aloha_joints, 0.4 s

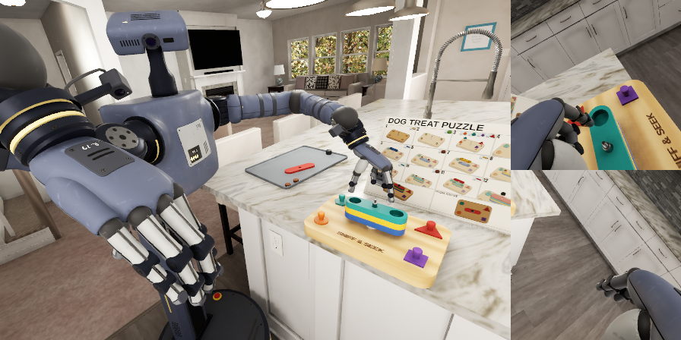R joints 45 124 -29 122 112 -58 14, 366 -440 1232, 0 0 -100, 100 0 0, 96, tips 15 -12 123, 21 106 124, 4 106 125, -13 107 122, -28 104 102. L joints 89 37 -92 95 71 -53 48, 607 71 1050, -7 -19 -98, -94 35 0, 62, tips 14 5 125, 15 -99 125, 7 -45 69, -10 -41 61, -22 -40 55. Torso joints 758. Base. Camera 540 -584 1409, -35 85 -40, 94 34 -9
[1.545, 0.651, -1.597, 1.660, 1.237, -0.921, 0.834, 0.64, 0.014, 0.005, 0.125, 0.015, -0.099, 0.125, 0.007, -0.045, 0.069, -0.010, -0.041, 0.061, -0.022, -0.040, 0.055, 0.786, 2.170, -0.509, 2.137, 1.963, -1.009, 0.251, 1.00, 0.015, -0.012, 0.123, 0.021, 0.106, 0.124, 0.004, 0.106, 0.125, -0.013, 0.107, 0.122, -0.028, 0.104, 0.102, 0.758, 0.000, 0.000, 0.000]

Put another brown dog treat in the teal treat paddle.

[1.558, 0.816, -1.615, 1.968, 0.991, -1.131, 1.281, 0.57, 0.015, -0.003, 0.125, 0.015, -0.091, 0.125, 0.007, -0.044, 0.074, -0.010, -0.040, 0.065, -0.021, -0.039, 0.059, 0.786, 2.169, -0.510, 2.136, 1.963, -1.009, 0.250, 1.00, 0.015, -0.012, 0.123, 0.021, 0.106, 0.124, 0.004, 0.106, 0.125, -0.013, 0.107, 0.122, -0.028, 0.104, 0.102, 0.758, 0.000, 0.000, 0.000]
